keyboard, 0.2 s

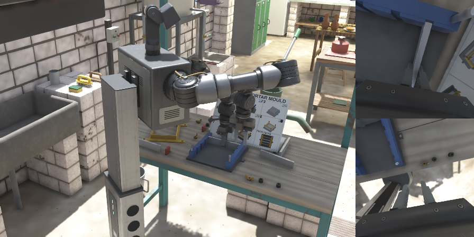R 304 861 1552, 0 100 0, 88 0 -47, 32. L 271 1037 1847, 0 100 0, 48 0 88, 12. Base. Camera 1933, 0 43 90, 100 -1 0

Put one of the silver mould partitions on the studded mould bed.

L> a1 f2 w1 z12
